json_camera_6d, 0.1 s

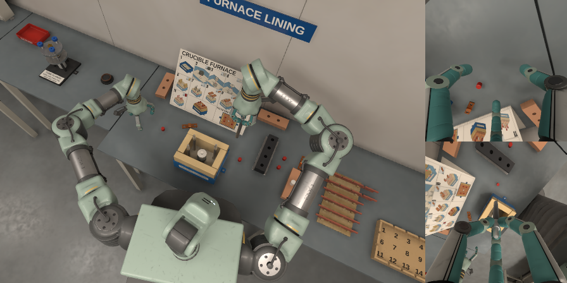R 108 -80 951, -6 45 89, -39 81 -44, 7, tips 0 -12 146, 10 6 146, -9 5 146. L -337 -112 1237, -5 44 89, -90 -40 15, 94, tips 0 55 147, 48 -28 147, -48 -27 147. Base. Camera 1953, 6 -45 -89
{"right": {"position": [0.108, -0.080, 0.951], "rotation": [0.919, 0.373, -0.128, -0.390, 0.811, -0.435], "gripper": 0.007, "thumb": [0.000, -0.012, 0.146], "index": [0.010, 0.006, 0.146], "middle": [-0.009, 0.005, 0.146]}, "left": {"position": [-0.337, -0.112, 1.237], "rotation": [-0.425, 0.800, -0.422, -0.903, -0.403, 0.145], "gripper": 0.094, "thumb": [0.000, 0.055, 0.147], "index": [0.048, -0.028, 0.147], "middle": [-0.048, -0.027, 0.147]}, "base": [0.000, 0.000, 0.000]}

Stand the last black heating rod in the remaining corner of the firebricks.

{"right": {"position": [0.045, -0.046, 0.955], "rotation": [0.976, 0.211, -0.043, -0.207, 0.863, -0.460], "gripper": 0.023, "thumb": [0.000, 0.013, 0.130], "index": [-0.019, -0.013, 0.120], "middle": [0.021, -0.011, 0.121]}, "left": {"position": [-0.337, -0.112, 1.237], "rotation": [-0.425, 0.801, -0.422, -0.903, -0.404, 0.144], "gripper": 0.095, "thumb": [0.000, 0.055, 0.147], "index": [0.048, -0.028, 0.146], "middle": [-0.048, -0.027, 0.147]}, "base": [0.000, 0.000, 0.000]}
